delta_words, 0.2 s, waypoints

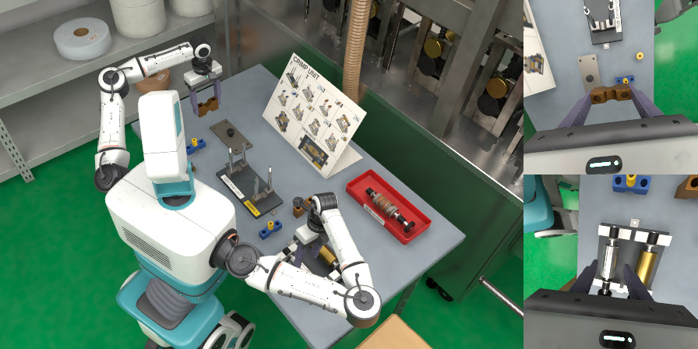R 145 1331 759, -13 99 -10, 79 16 59, 60. L -196 1203 1320, 0 100 0, -80 0 -60, 84. Base. Camera 1422, 0 77 64, 100 0 0

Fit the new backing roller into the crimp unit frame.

R left 3 near 1 tipnear 1 tipleft 1 L up 2 close 10 B500500500
